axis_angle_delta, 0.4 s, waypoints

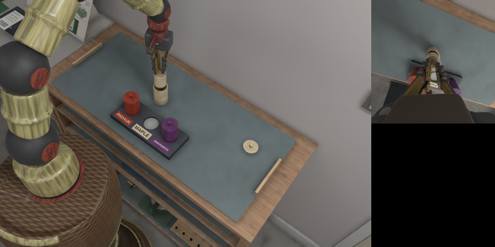R 578 -152 214, 0 0 -100, 0 -100 0, 11. Base. Camera -311 -482 1232, 55 13 -83, 28 -96 3

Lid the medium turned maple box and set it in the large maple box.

position: 0.0 0.0 -3.0; rotation: -0.94 -0.34 0.03 0.3; gripper: 0.0
base: 0.0 0.0 0.0
